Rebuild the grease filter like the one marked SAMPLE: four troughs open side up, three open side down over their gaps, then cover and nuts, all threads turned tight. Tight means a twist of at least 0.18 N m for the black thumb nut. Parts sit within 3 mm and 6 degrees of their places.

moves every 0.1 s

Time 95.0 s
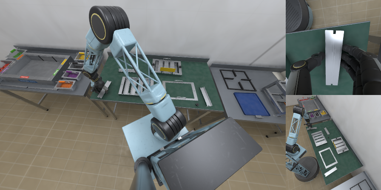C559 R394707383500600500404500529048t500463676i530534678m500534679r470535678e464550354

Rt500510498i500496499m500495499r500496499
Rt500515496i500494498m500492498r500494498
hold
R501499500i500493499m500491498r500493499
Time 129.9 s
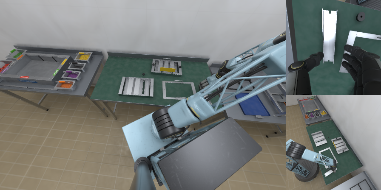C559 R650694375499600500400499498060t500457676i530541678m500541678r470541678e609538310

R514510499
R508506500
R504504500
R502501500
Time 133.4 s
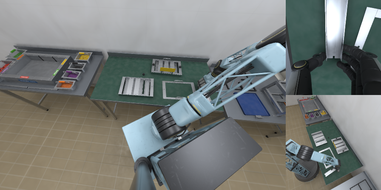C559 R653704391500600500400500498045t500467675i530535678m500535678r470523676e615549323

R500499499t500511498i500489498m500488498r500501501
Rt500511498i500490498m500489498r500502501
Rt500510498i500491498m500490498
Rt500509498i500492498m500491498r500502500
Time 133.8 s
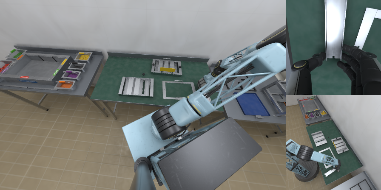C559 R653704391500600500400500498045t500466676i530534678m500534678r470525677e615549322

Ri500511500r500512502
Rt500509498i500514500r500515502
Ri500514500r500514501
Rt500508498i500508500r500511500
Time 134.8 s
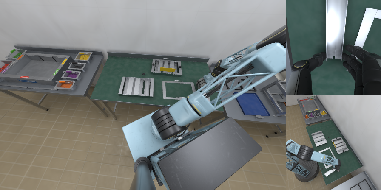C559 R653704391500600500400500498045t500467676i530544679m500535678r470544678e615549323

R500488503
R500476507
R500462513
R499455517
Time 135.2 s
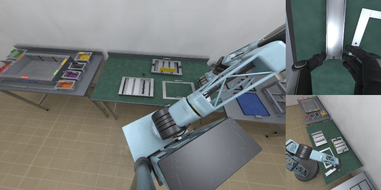C559 R653696393500600500400500498045t500467676i530544679m500535678r470544678e612546321

R499450524
R498449528
R499453532
R500458531
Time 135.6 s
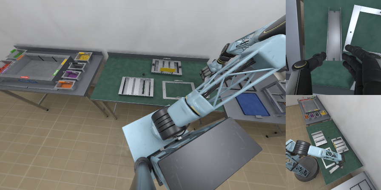C559 R653678402500600500400500498045t500467676i530544679m500535678r470544678e606540321

R499465529
R499471525
R499479516e498500503
R500486504
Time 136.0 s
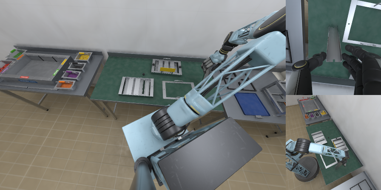C559 R653664414500600500400500498045t500467676i530544679m500535678r470544678e604539324

R501494487
R500501475
R500506468
R500509465
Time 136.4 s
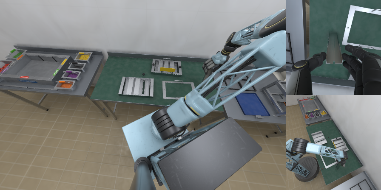C559 R653663406501600500400501498045t500467675i530544679m500536678r470544678e603536319

R501511464
R501513461
R501518459
R501524458e499495486
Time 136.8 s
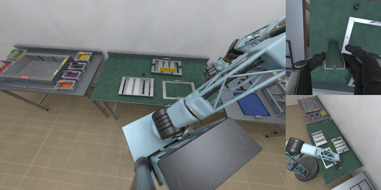C559 R653666393501600501400501498045t500467675i530544679m500536678r470544678e601532311

R501531459e500498493
R501537461e504502496
R501539463e508505496
R500540463e507506501
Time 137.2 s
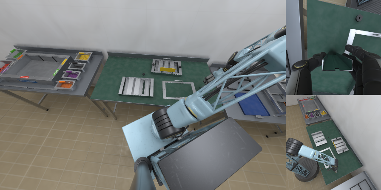C559 R654678378500600500400500498045t500467675i530544679m500536678r470544678e602532308

R500541466e509508504
R499544470e513512504
R501544475
R500542480
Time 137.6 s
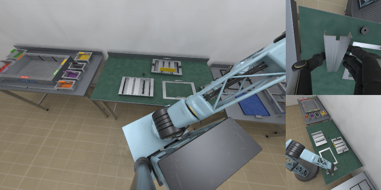C559 R654697363500600500400500498045t500467675i530544679m500536678r470544678e607536309

R500534488
R500525493
R500513497
hold
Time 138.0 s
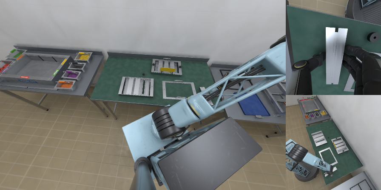C559 R654708360500600500400500498045t500467675i530544678m500536678r470544678e612542312

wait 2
Rt500504499m500495499
Rt500499500m500499500
Ri500501500m500501500
Rt500499500r500501500
Rt500499500i500502500m500501500r500502500
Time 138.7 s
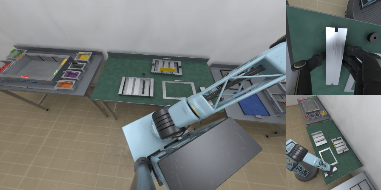C559 R654708360500600500400500498048t500466676i530544678m500537678r470544678e612542312

Rt500499500i500503500m500501500r500503500
R500499500t500496500i500506500m500504500r500504500
Ri500506500m500505500
Rt500496500i500503500r500501500
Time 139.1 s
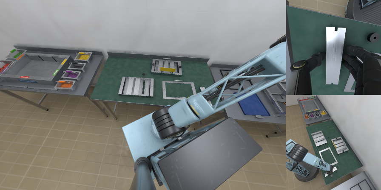C559 R654707360500600500400500498054t500463676i530549678m500540678r470548678e612541312

Rt500494500i500499500m500502500r500499500
Ri500497500r500497500
Rt500496500i500496500
R500499500t500497500i500496500r500497500
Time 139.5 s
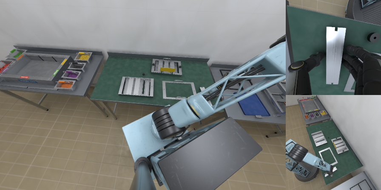C559 R654707360500600500400500498061t500458675i530547678m500542678r470546678e612541312

R500498500i500497500r500497500
Ri500497500r500496500
Ri500497500
Ri500497500
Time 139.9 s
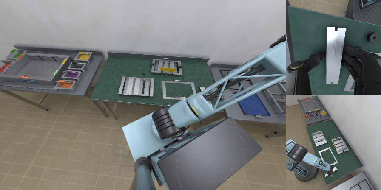C559 R654707360500600500400500498062t500456675i530544678m500542678r470542678e612541312

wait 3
Rt500503501i500496500m500496500r500496500
Rt500505501i500495500m500495500r500495500
Rt500505500i500495500m500495500r500495500
Rt500505500i500494500m500495500r500495500
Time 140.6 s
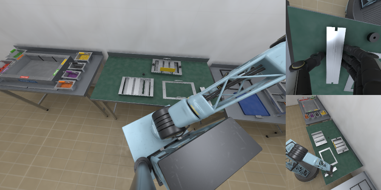C559 R654707360500600500400500498055t500460676i530538678m500538678r470538678e612541312

Rt500505500i500494500m500495500r500494500
Rt500503499i500498499m500498499r500498499
Rt500510498i500496499m500496499r500496499
Rt500516495i500494498m500494498r500493498
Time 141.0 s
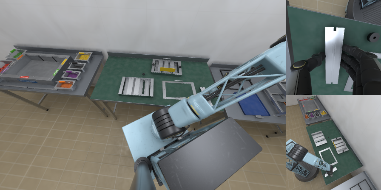C559 R654707360500600500400500498046t500465675i530534678m500534678r470534678e612541312

R499499499i500493498m500493498
R498498499500501500500i500492498r500492498
R498495500t500515496i500490498m500490498r500490498
R498490500
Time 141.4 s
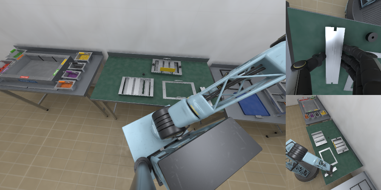C559 R653706360500600500400500498045t500466675i530534678m500534677r470534678e611540311

R499484500
R500477500
R500479500t500514496i500491498
R500488500
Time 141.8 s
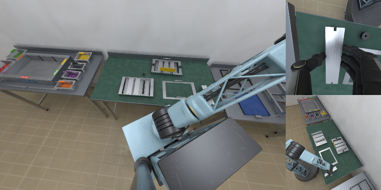C559 R653698360500600500400500498045t500466675i530534678m500534677r470534678e608536309

R500497500t500513497m500492499
hold
hold
hold
R493493501i500493499r500493499
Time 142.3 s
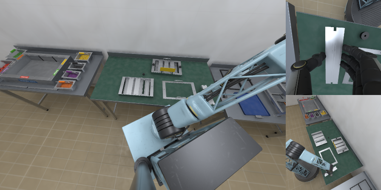C559 R653698360500600500400500498045t500465675i530533678m500533678r470533678e607536308

R484485503t500513497m500493499
R470478505
R459478506499501500500t500512497
R450483508
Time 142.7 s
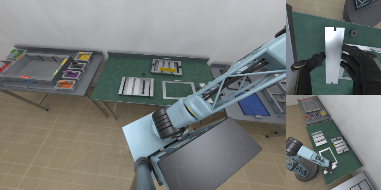C559 R643691362501600500400501499045t500465675i530533678m500533678r470533678e598529308

R444488510499501501500t500511498i500494499m500494499
R441494510500501501500
R441497510500501501500r500494499
R440499510499501501500t500511498
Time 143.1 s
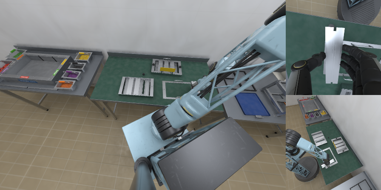C559 R623688365500600500400500500045t500465676i530533678m500533678r470533678e586522312

R440500510499501501500t500510498
R440500511i500495499m500495499
R440500510500501501500t500509498r500495499
R441499510499501501500
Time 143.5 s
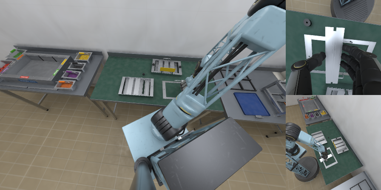C559 R596688370500600499400500502046t500465676i530533678m500533678r470533678e574518318

R441500510499501501500t500508498
R441500511499501501500i500496499
R440500510
R440499510500501501500
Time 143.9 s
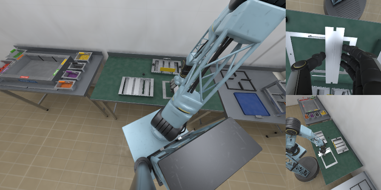C559 R576688374500600498400500503046t500465676i530533678m500533678r470533678e563516323

R441499510500501500500
R441499510
R441500510499501501500
R441500511
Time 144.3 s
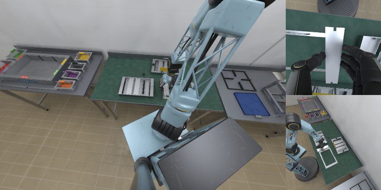C559 R549688379500600497400500505046t500465676i530534678m500533678r470533678e551515329

R441500511500501501500
R441500511500501501500
R441500510
R442501510499501501500
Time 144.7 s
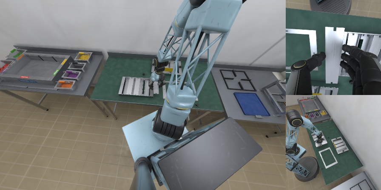C559 R528688383499600497400500506046t500465676i530534678m500533678r470533678e541516334

R443502510
R449506509500501501500
R458510507500501501500
R471512506
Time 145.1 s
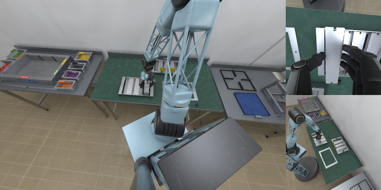C559 R504690387499600496400499508046t500465676i530534678m500533678r470533678e531519341

R480511504
R488508502
R492505500
R496503500
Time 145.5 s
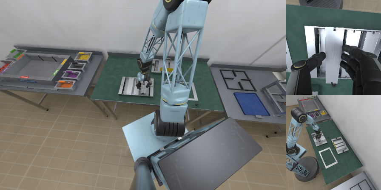C559 R498693389499600496400499508046t500465676i530534678m500533678r470533678e527522346

hold
hold
R501499500
hold
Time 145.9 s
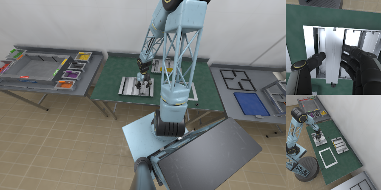C559 R498694389498600496400499508046t500465676i530534678m500533678r470533678e527522346

hold
hold
R501503500501501500500
R502506500502501500500
R502508500
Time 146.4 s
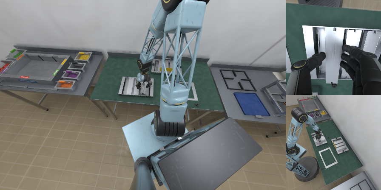C559 R498696389498600497400499509046t500465676i530534678m500533678r470533678e526522347

R501508501
R500506502
R500505504
R500504503501500500500
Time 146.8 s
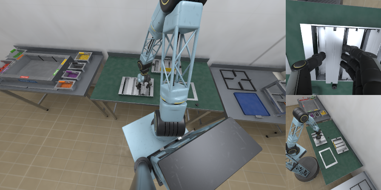C559 R498698389498600497400499509046t500465676i530534678m500533678r470533678e526524349

R500505501502500500500
R500506500503500500500
R500508499503500500500
R500508499
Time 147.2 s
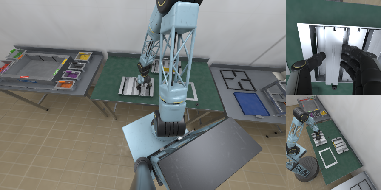C559 R498701389498600501400498509046t500464676i530533678m500533678r470533678e523525350

R500507500502500500500
R500506500
R500505500
hold
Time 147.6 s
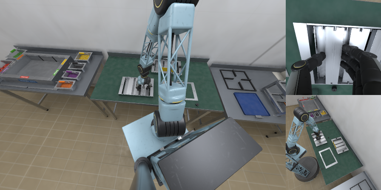C559 R498703389498600502400498509046t500465676i530533678m500533678r470533678e521526352

hold
hold
hold
hold
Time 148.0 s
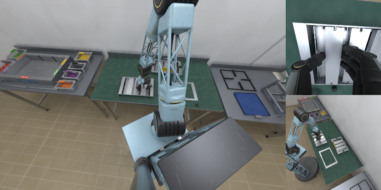C559 R498703389498600502400498509046t500465676i530534678m500533678r470533678e521526352

R500500500t500507499i500497500m500496499r500496499
Rt500502500i500499500m500499500r500499500
Rt500499500i500501500m500501500r500501500
hold
Rt500499500i500501500m500501500r500501500
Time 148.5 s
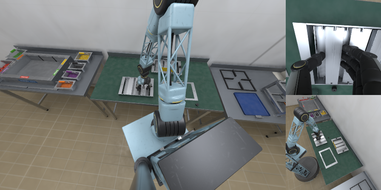C559 R498703389498600502400498509048t500463676i530535678m500535678r470535678e520526352

Ri500501500m500501500r500501500
Rt500497500i500504500m500503500r500503500
Rt500495500i500506500m500506500r500505500
Ri500507500r500504500
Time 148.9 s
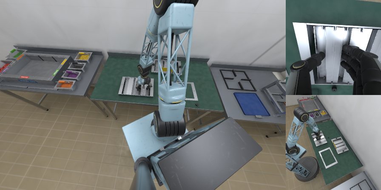C559 R498703389498600502400498508053t500461676i530537678m500537678r470537678e520526352

Rt500497500m500503500
Rt500499500i500504500
R501500500
R502500500
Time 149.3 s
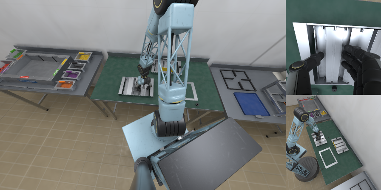C559 R498703389498600502400498508058t500458676i530542678m500540678r470539678e521526352

R502498500i500501500
R502496500
R502492499i500499500
R501488499
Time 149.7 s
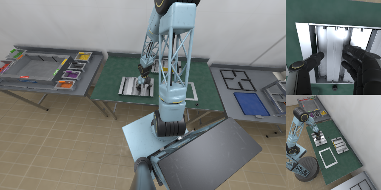C559 R499702389498600502400498509058t500458676i530542678m500540678r470539678e522525351

R500482500i500498500
R500479500i500498500
R501485500
hold
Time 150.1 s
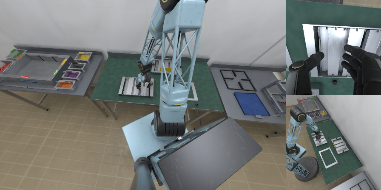C559 R499695389498600503400498509058t500458676i530540678m500540678r470539678e525521345

R500500500i500499500
hold
hold
R506494500500503500500t500496500i500503500m500503500r500503500
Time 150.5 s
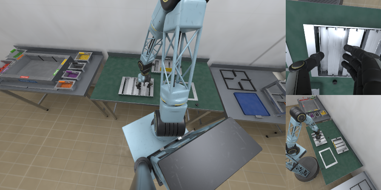C559 R499695389498600502400498509058t500458676i530540678m500540678r470539678e525521344

R513490500500506500500t500493500i500506500m500506500r500507500
R522489500500511500500t500490500i500510500m500509500r500510500
R529493499499515500500t500489500i500511500m500511500r500511500
R534497500499519499500t500488500i500512500m500512500r500512500
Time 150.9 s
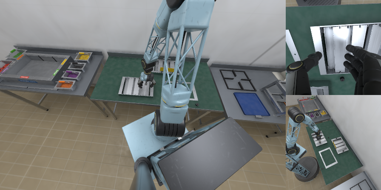C559 R507691389499600502402498522075t500450676i530549678m500549678r470549678e529518340

R537498499499520499500t500488500i500511500m500512500r500512500
R537499499500520500500t500487500i500511500m500512500r500512500
R539499500500520500500t500487500i500511500m500511500r500511500
R539500500500520500500t500488500i500511500m500511500r500511500
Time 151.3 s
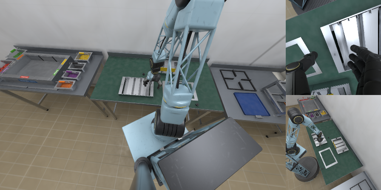C559 R522691388499600502412498548104t500436676i530563678m500563679r470563679e534517338

R538500500499520499500i500508500
R538500500499520499500r500504499
R538500500500520499500
R539500500500520500500
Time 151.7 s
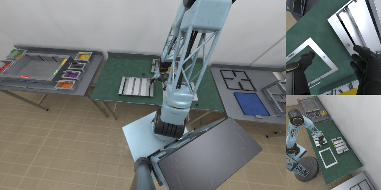C559 R536691388500600501427499568118t500429676i530570678m500570679r470570678e539517337

R538500499500520500500
R538500500500520500500
R538500500499520499500
R538499500499520499500
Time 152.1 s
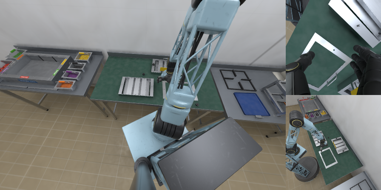C559 R553691388500600501452499588119t500428676i530570678m500570679r470570678e545518336

R538499500500520499500
R538500499500520500500
R538500499500520500500
R538500500500520500500
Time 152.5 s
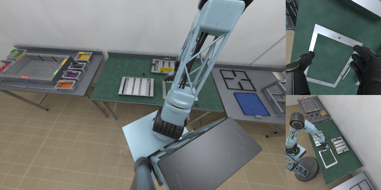C559 R568690387500600501478499598119t500428676i530570678m500570679r470570678e550519337

R537500500500519499500
R533501500499517500500
R528502500499515500500
R523503500500510500500
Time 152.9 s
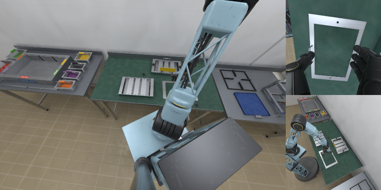C559 R582691387499600500503500600119t500428676i530570678m500570679r470570678e555520338

R518503500501505499500
R512503500
R507504500
R503502500
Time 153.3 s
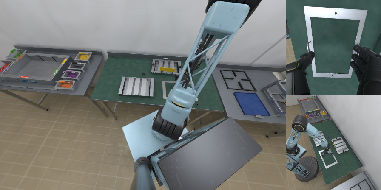C559 R587692387500600501507499600119t500428676i530570678m500570679r470570678e557522339

R501501500
hold
hold
hold
R503509500
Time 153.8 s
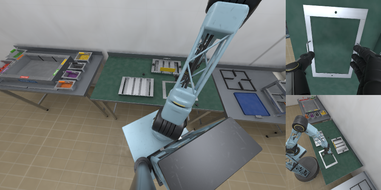C559 R588693387500600501507499600119t500428676i530570678m500570679r470570678e558522339

R507519500
R510528501
R510528501
R508523500
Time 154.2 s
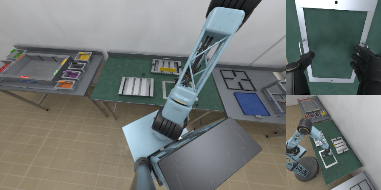C559 R591703387500600500507500600119t500428676i530570678m500570679r470570678e563528346

R505516500500500500500
R503508500
hold
R501500500
hold
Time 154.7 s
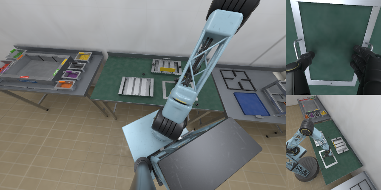C559 R593706388500600500507500600119t500428676i530570678m500570679r470570678e566531349

hold
Rt500504504i500503501m500503501r500502502
Rt500497502i500509499m500510499r500508500
Rt500495501i500510499m500510499r500509499
Rt500490498i500510498m500510498r500510498
